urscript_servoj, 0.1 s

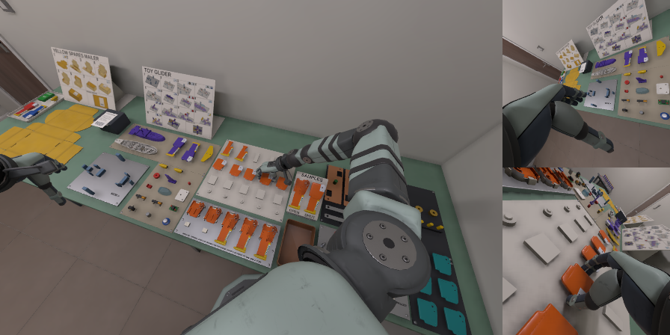R joints 85 60 40 84 -3 -11 -98, 477 -340 15, 2 4 -100, 77 64 4, 49, tips 13 7 104, 20 69 105, 5 69 105, -8 34 54. L joints 158 28 28 113 39 -9 -16, 520 212 389, 0 0 -100, -100 0 0, 81, tips 13 10 103, 18 -89 104, 3 -89 105, -11 -90 102. Torso joints 829. Base. Head -31 54. Camera 117 -39 749, 50 -30 -81, -52 -85 0
servoj([1.4910, 1.0488, 0.6931, 1.4660, -0.0491, -0.1960, -1.7144]) # right
rq_move(99) # right
set_thumb([0.013, 0.007, 0.104]) # right
set_index([0.020, 0.069, 0.105]) # right
set_middle([0.005, 0.069, 0.105]) # right
set_ring([-0.008, 0.034, 0.054]) # right
servoj([2.7521, 0.4913, 0.4867, 1.9788, 0.6720, -0.1560, -0.2763]) # left
rq_move(0) # left
set_thumb([0.013, 0.010, 0.103]) # left
set_index([0.018, -0.089, 0.104]) # left
set_middle([0.003, -0.089, 0.105]) # left
set_ring([-0.011, -0.090, 0.102]) # left
set_torso([0.829])
set_base([0.000, 0.000, 0.0000])
set_head([-0.5486, 0.9477])

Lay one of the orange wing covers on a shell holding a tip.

rq_move(146) # right
set_thumb([0.013, 0.012, 0.104]) # right
set_index([0.020, 0.067, 0.105]) # right
set_middle([0.005, 0.068, 0.105]) # right
set_ring([-0.008, 0.034, 0.053]) # right
set_base([0.000, 0.000, -0.0001])
